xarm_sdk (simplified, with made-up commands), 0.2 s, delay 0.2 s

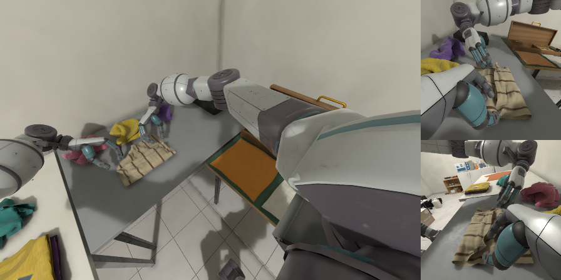R 749 -212 855, -66 9 -75, 15 99 -1, 35, tips 21 30 153, 30 85 155, 6 86 154. L 765 11 855, -65 -9 -76, -16 99 1, 35, tips 21 -30 153, 30 -86 154, 5 -86 154. Base. Head -45 48. Camera 187 -55 1407, 47 -47 -74, -71 -71 0
right.set_servo_cartesian([749.3, -212.2, 854.5, -179.4, -41.7, 171.1])
right.set_gripper_position(249)
right.move_thumb(21.0, 30.3, 152.9)
right.move_index(29.6, 85.4, 154.9)
right.move_middle(5.5, 85.7, 154.4)
left.set_servo_cartesian([764.9, 11.3, 854.6, 178.9, -40.9, -170.3])
left.set_gripper_position(252)
left.move_thumb(21.3, -30.3, 153.0)
left.move_index(29.5, -85.9, 154.1)
left.move_middle(5.4, -86.0, 154.3)
base.move(0.0, 0.0, 0.0)
head.move(-44.9, 48.1)

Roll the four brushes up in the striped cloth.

right.set_servo_cartesian([753.4, -226.4, 878.2, -179.4, -32.0, 159.9])
right.set_gripper_position(254)
right.move_thumb(21.2, 29.6, 153.0)
right.move_index(29.5, 85.2, 154.9)
right.move_middle(5.5, 86.1, 154.3)
left.set_servo_cartesian([765.6, 26.9, 877.2, 178.9, -31.4, -159.6])
left.set_gripper_position(257)
left.move_thumb(21.4, -30.1, 153.0)
left.move_index(29.5, -85.7, 154.1)
left.move_middle(5.5, -85.8, 154.3)
base.move(-0.2, 0.0, 0.0)
